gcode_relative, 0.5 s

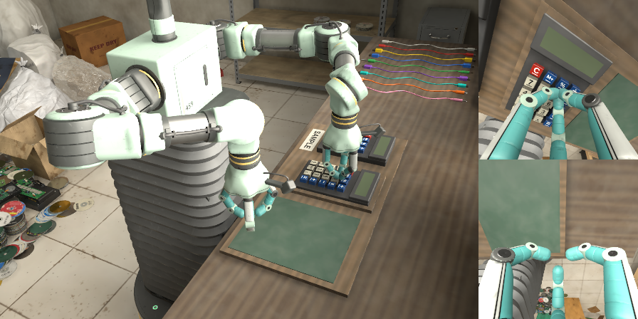R 425 -307 120, 0 0 -100, -51 -86 0, 26, tips 0 -21 132, 19 11 132, -18 10 133. L 526 -8 63, -1 0 -100, 88 -47 0, 0, tips 0 7 146, 6 -2 146, -4 -2 146. Base. Camera 769 -891 744, -43 70 -57, 88 47 -8

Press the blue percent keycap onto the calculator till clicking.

T1 G91 G1 X-1.5 Y0.2 Z0.8 A0.0 B0.0 C0.0 S26.7
T2 G91 G1 X0.5 Y0.2 Z-18.1 A0.0 B0.0 C0.0 S26.1
T2 M100 (thumb) 0.0 5.0 5.0
T2 M100 (index) 5.9 -2.9 8.0
T2 M100 (middle) -7.0 -3.2 7.1
